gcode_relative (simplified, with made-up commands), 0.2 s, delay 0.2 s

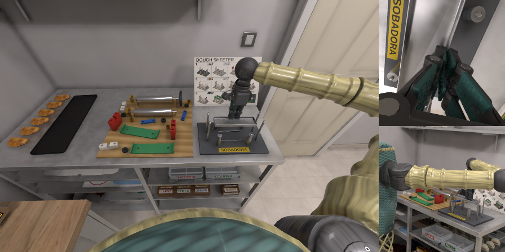R 587 -415 1002, -2 1 -100, 95 -31 -2, 2. Base. Head -19 45. Camera 127 -27 1497, 66 -23 -71, -32 -95 0

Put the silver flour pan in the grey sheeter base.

G91 G1 X-0.3 Y0.1 Z-13.8 A-0.1 B-0.1 C0.0 S0.0
